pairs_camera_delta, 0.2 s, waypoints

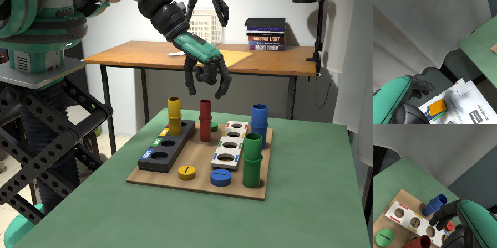R 44 -76 788, 3 92 40, 94 11 -31, 46, tips 15 17 124, 24 77 126, 6 78 126, -10 40 66, -21 40 59. L 57 -315 1070, 3 92 40, -96 -8 25, 96, tips 15 12 123, 21 -106 124, 4 -106 125, -13 -107 122, -28 -104 102. Camera 378, -3 -92 -40

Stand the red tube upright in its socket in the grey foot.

R: position x=+0 y=+14 z=+6 rotation rx=-0.5 ry=+0.8 rz=+0.1 grip=-9 thumb thumb_x=+0 thumb_y=+5 thumb_z=+0 index index_x=+0 index_y=-6 index_z=+0 middle middle_x=+0 middle_y=-6 middle_z=+0 ring ring_x=+0 ring_y=+0 ring_z=+0 little little_x=-1 little_y=+0 little_z=-1 | L: position x=+0 y=+0 z=+0
